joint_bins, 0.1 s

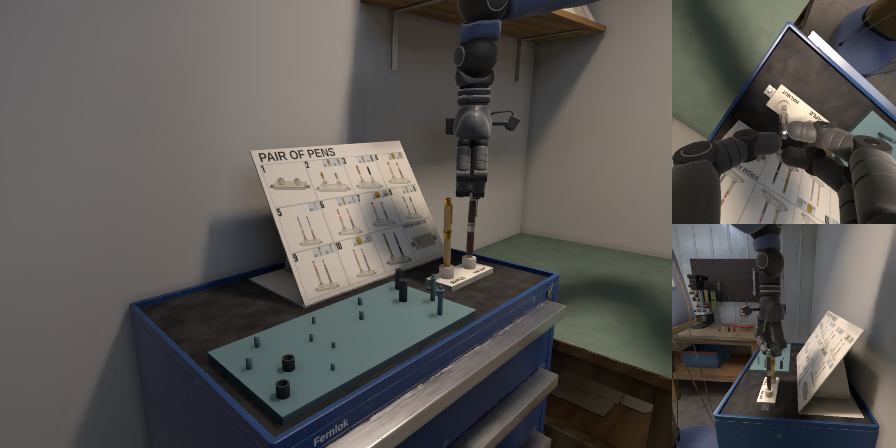R joints 123 61 -126 120 -77 10 30, 633 -418 163, 0 -1 -100, -42 91 0, 2, tips 0 -14 158, 15 13 161, -15 8 159. Torso joints 821. Base. Camera 304 400 312, 62 -75 -23, -77 -63 -2

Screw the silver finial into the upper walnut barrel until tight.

128 129 129 127 127 128 164 0 128 128 128 128 128 128 128 128 128 128 128 128 128
